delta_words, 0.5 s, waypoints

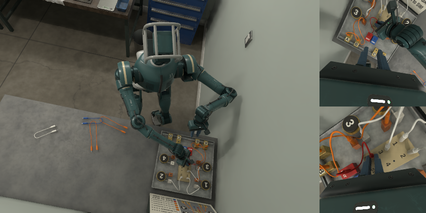R 364 1359 193, 50 82 -28, -49 0 -87, 11. L 361 1146 337, 4 94 -34, -99 0 -13, 27. Base. Camera 2203, 11 91 41, 99 -12 0

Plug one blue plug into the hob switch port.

R left 1 away 1 open 14 L right 0 B500500500
